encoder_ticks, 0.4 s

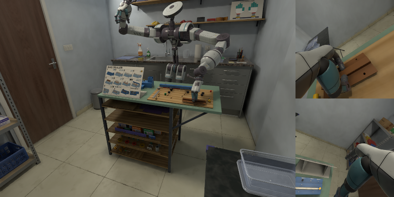R joints 114 47 -57 104 -104 107 -131, 650 -220 1494, 0 0 -100, 100 0 0, 119, tips 21 -14 152, 30 130 154, 6 130 155. L joints 82 70 -98 82 52 -34 55, 707 617 843, -1 2 -100, -95 -30 0, 7, tips 24 -37 133, 27 -74 135, 8 -54 88. Torso joints 542. Base. Camera 1834 1043 1395, -70 -58 -41, -63 78 -4
3342,2586,1402,3231,862,3261,562,119,21,-14,152,30,130,154,6,130,155,2980,2848,929,2979,2637,1666,2669,7,24,-37,133,27,-74,135,8,-54,88,542,0,0,2048

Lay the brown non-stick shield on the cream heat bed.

3345,2585,1403,3230,862,3262,562,119,21,-14,152,30,130,154,6,130,155,3021,2859,934,3094,2587,1565,2753,0,25,-47,130,29,-64,131,8,-54,83,541,0,0,2048
